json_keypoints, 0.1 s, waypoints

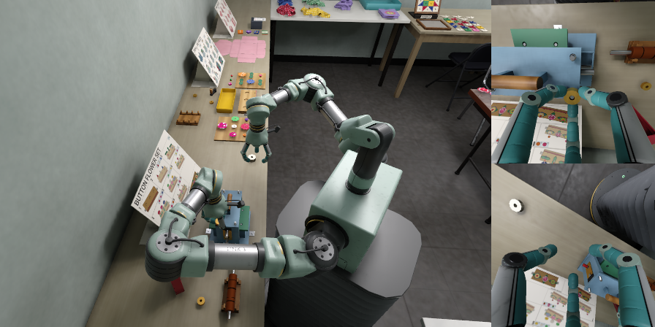R 443 -125 235, 1 -2 -100, -50 87 -2, 57, tips 0 -37 147, 31 18 147, -32 19 147. L 405 180 165, 0 -9 -100, -88 47 -4, 21, tips 0 18 146, 17 -10 147, -15 -9 146. Base. Camera -21 620 1056, 41 -59 -70, -82 -57 0
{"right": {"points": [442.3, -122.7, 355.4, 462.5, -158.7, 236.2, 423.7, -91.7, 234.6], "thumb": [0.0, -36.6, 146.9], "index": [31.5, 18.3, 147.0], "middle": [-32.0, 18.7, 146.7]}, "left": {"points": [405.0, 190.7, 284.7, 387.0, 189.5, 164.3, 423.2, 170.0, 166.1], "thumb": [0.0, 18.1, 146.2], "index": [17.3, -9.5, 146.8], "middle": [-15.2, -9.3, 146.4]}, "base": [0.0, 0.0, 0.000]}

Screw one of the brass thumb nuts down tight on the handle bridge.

{"right": {"points": [442.5, -123.5, 355.5, 462.7, -159.7, 236.3, 423.8, -92.3, 234.7], "index": [31.6, 18.4, 146.9], "middle": [-31.8, 18.8, 146.8]}, "left": {"points": [405.0, 190.2, 285.0, 393.5, 185.4, 164.9, 416.6, 173.0, 166.1], "thumb": [0.0, 15.6, 144.7], "index": [13.3, -6.5, 144.8], "middle": [-11.2, -8.3, 144.9]}, "base": [0.0, 0.5, -0.001]}
